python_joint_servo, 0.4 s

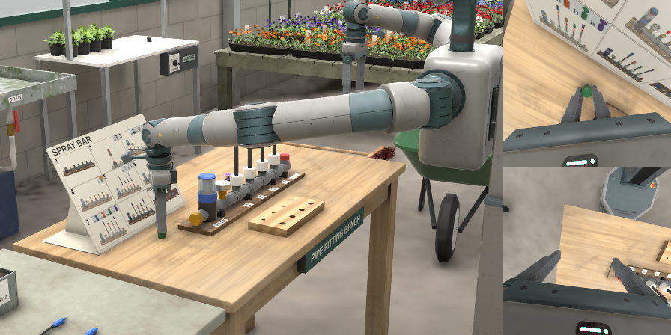R joints 106 69 -88 121 -76 102 -126, 473 -380 270, 0 0 -100, 0 100 0, 128. L joints 86 43 -101 63 94 -76 -123, 727 432 33, 0 0 -100, 61 -79 0, 23. Torso joints 685. Base. Camera -354 2110 842, 41 -86 -31, -90 -44 0
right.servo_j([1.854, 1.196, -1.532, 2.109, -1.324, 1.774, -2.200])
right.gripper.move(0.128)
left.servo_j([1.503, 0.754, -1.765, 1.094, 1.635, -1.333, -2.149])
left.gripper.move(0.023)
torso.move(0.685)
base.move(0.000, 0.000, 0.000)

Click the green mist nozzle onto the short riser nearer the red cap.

right.servo_j([1.856, 1.196, -1.531, 2.108, -1.322, 1.775, -2.201])
left.servo_j([1.586, 0.715, -1.780, 1.156, 1.659, -1.392, -2.054])
left.gripper.move(0.000)
torso.move(0.684)
